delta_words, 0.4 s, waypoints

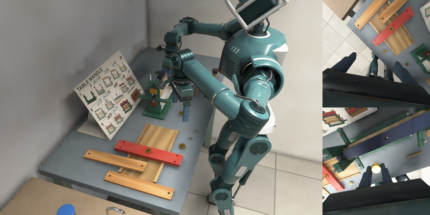R 50 749 1240, 0 100 -1, 48 1 88, 25. L 71 647 842, -1 100 0, -27 0 96, 110. Base. Camera 952, 0 61 80, 100 0 0

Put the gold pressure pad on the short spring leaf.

R left 30 up 49 away 53 cw 20 close 11 L right 0 B499500500
